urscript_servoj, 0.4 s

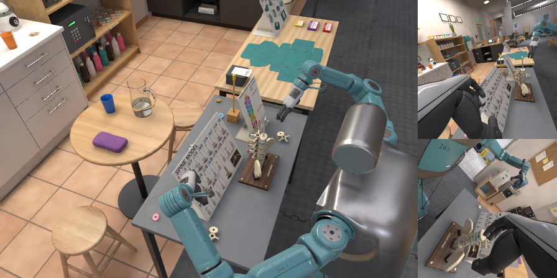R joints 96 67 -61 107 113 -79 -47, 482 -264 1044, 23 -1 -97, 8 100 0, 55, tips 15 12 125, 24 82 125, 6 82 126. L joints 106 72 -65 90 125 -81 -2, 488 312 1119, -21 -43 -88, -81 57 -9, 30, tips 16 -16 107, 16 -78 107, 6 -43 74. Torso joints 222. Base. Camera 70 774 1988, 45 -54 -71, -79 -61 -4
servoj([1.6832, 1.1742, -1.0571, 1.8705, 1.9750, -1.3756, -0.8254]) # right
rq_move(108) # right
set_thumb([0.015, 0.012, 0.125]) # right
set_index([0.024, 0.082, 0.125]) # right
set_middle([0.006, 0.082, 0.126]) # right
servoj([1.8445, 1.2521, -1.1386, 1.5722, 2.1839, -1.4120, -0.0280]) # left
rq_move(175) # left
set_thumb([0.016, -0.016, 0.107]) # left
set_index([0.016, -0.078, 0.107]) # left
set_middle([0.006, -0.043, 0.074]) # left
set_torso([0.222])
set_base([0.000, 0.000, 0.0000])

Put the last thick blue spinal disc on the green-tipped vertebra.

servoj([1.7476, 1.1986, -1.0845, 1.7970, 2.0069, -1.4427, -0.7732]) # right
rq_move(107) # right
set_thumb([0.015, 0.011, 0.125]) # right
servoj([1.8461, 1.2521, -1.1381, 1.5721, 2.1835, -1.4136, -0.0271]) # left
rq_move(176) # left
set_thumb([0.015, -0.015, 0.108]) # left
set_middle([0.006, -0.043, 0.073]) # left
